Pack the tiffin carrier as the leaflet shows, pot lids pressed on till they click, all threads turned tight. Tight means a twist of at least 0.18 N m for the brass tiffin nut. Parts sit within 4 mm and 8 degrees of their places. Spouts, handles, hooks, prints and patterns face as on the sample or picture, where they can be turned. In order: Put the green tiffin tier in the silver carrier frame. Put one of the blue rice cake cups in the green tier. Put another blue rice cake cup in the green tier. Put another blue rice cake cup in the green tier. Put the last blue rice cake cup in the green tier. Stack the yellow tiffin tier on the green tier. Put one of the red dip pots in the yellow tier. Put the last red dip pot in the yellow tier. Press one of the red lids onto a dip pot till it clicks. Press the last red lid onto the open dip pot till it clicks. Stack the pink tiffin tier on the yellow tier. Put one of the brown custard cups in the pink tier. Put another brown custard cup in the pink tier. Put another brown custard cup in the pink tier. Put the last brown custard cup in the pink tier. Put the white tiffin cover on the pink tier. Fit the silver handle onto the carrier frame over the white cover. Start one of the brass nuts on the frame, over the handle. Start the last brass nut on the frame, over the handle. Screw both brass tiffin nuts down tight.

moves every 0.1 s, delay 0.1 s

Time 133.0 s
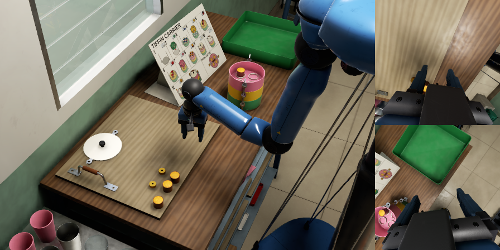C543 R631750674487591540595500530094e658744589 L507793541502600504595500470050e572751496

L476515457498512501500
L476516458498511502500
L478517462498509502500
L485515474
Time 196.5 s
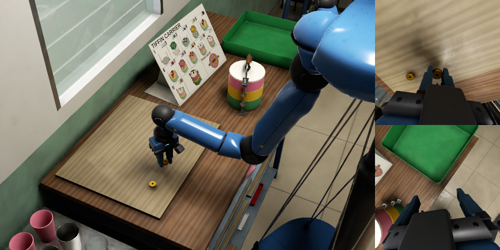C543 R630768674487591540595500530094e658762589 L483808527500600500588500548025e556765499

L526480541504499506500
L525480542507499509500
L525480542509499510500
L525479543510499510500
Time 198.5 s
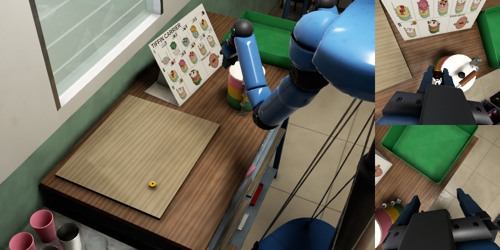C543 R631768674487591540595500530094e658762589 L545764620488591540584487553025e570757533

L530493540491499495500
L531496540489500495500
L530500539488500495500
L527503536488499496500
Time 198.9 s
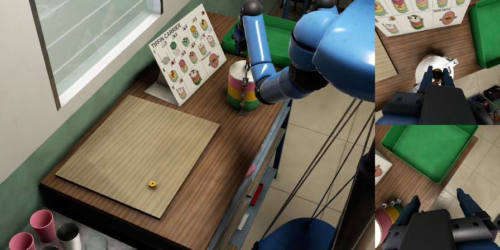C543 R631768674487591540595500530094e658762589 L557761635494595530582488555025e573743552

L521512527488499497500
L515522518489500498500
L509522510491500498500
L503513503494500499500
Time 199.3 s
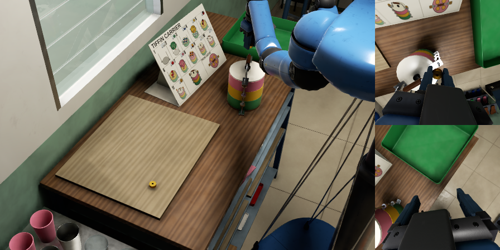C543 R631768674487591540595500530094e658762589 L570767650499600508581496558025e577724567

L499507499497500500500
L499504499498500500500
hold
L500500500499500500500
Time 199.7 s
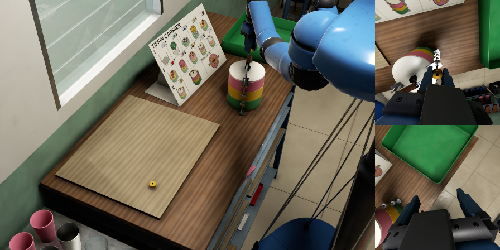C543 R631768674487591540595500530094e658762589 L570771651500600502581499558025e577718571

hold
hold
L500501499
hold
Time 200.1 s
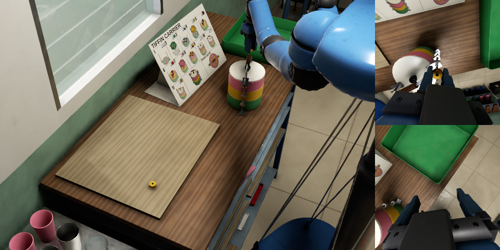C543 R631768674487591540595500530094e658762589 L570771651500600500581500558025e577717571

hold
hold
L500500500
L499502500
L499504500
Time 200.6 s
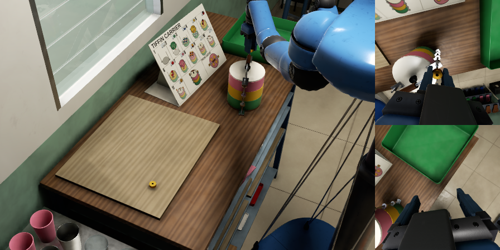C543 R631768674487591540595500530094e658762589 L570771651500600500581500558025e577717571

L500505500
L500505500
L500504500
L500504500
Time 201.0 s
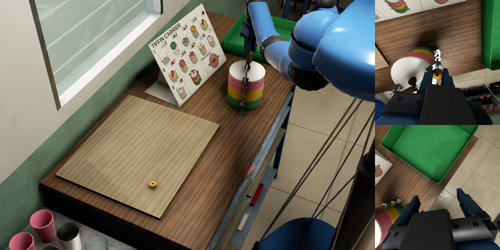C543 R631768674487591540595500530094e658762589 L570773651500600500581500558025e577717571

L500505500
L500505500
L500505500
L500505500
